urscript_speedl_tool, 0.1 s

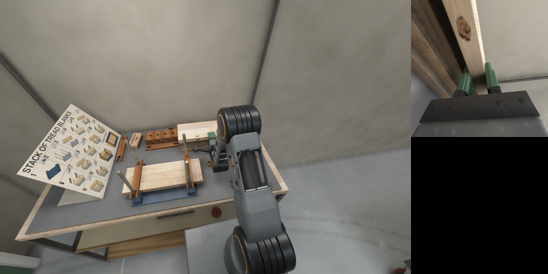R 32 599 588, -18 2 98, 0 -100 2, 24. Base. Head -12 46. Camera 727, 0 72 70, 100 0 0

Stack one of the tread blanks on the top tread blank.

speedl(in_tool([0.078, 0.212, -0.056, 0.00, 0.00, 0.00]), a=5)
rq_move(255)
set_base([0.000, 0.000, 0.00])
set_head([0.00, 0.00])
